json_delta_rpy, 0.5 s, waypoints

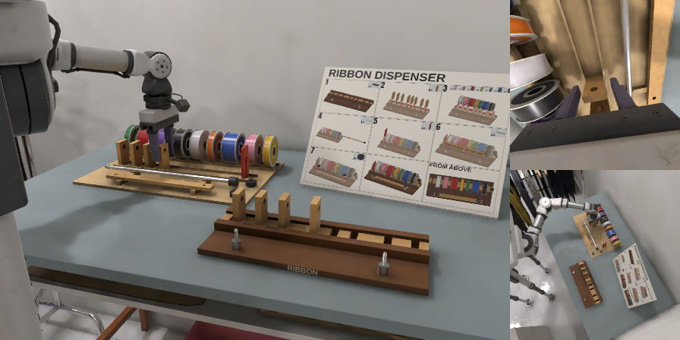R 770 219 55, 0 0 -100, -99 -13 0, 56. Base. Camera -62 -500 383, 83 45 -33, 47 -88 -2

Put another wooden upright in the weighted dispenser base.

{"arm": {"position": {"x": 0.0, "y": 0.0, "z": 4.0}, "rotation": {"roll": 0.1, "pitch": 0.4, "yaw": 0.5}, "grip": 0.27}, "base": {"forward": -0.5, "left": 0.0, "turn_left": 0.0}}
